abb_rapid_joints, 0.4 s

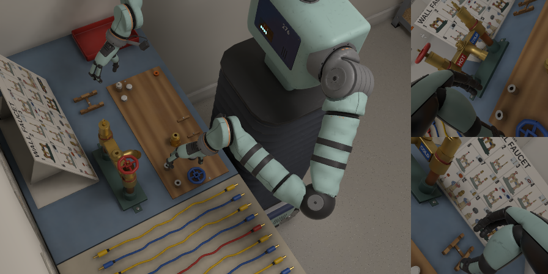R joints 63 74 -80 115 57 -54 81, 475 -251 146, 1 1 -100, 98 19 1, 45, tips 12 10 104, 21 68 105, 5 68 105. L joints 38 47 -57 124 51 -87 81, 396 109 109, 0 1 -100, -93 37 1, 70, tips 12 2 105, 20 -80 106, 5 -80 105. Torso joints 344. Base. Camera 813 695 1458, -32 -40 -86, -86 50 9
T_ROB_R: MoveAbsJ [62.9,73.9,-80.5,115.1,56.5,-54.4,80.8], vmax, fine, tool0;
T_ROB_R: g_MoveTo 44.7;
T_ROB_R: Set_thumb [11.9,10.5,104.0];
T_ROB_R: Set_index [20.5,67.5,105.2];
T_ROB_R: Set_middle [5.0,68.1,105.0];
T_ROB_L: MoveAbsJ [38.0,47.3,-57.4,124.3,50.8,-87.5,80.8], vmax, fine, tool0;
T_ROB_L: g_MoveTo 69.8;
T_ROB_L: Set_thumb [12.2,2.2,104.5];
T_ROB_L: Set_index [19.9,-80.2,105.6];
T_ROB_L: Set_middle [5.4,-80.3,105.2];
Set_torso [343.7];
Set_base [0.0,0.0,0.0];

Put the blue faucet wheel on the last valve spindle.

T_ROB_R: MoveAbsJ [62.9,73.8,-80.5,114.9,56.5,-54.4,80.8], vmax, fine, tool0;
T_ROB_R: g_MoveTo 44.9;
T_ROB_R: Set_thumb [12.2,9.8,104.3];
T_ROB_R: Set_middle [5.0,68.0,105.0];
T_ROB_L: MoveAbsJ [28.5,47.4,-61.4,122.8,36.2,-78.5,78.3], vmax, fine, tool0;
T_ROB_L: g_MoveTo 69.4;
T_ROB_L: Set_thumb [12.4,1.7,104.5];
T_ROB_L: Set_index [19.8,-79.5,105.5];
T_ROB_L: Set_middle [5.3,-80.5,105.2];
Set_base [-0.1,0.0,0.0];
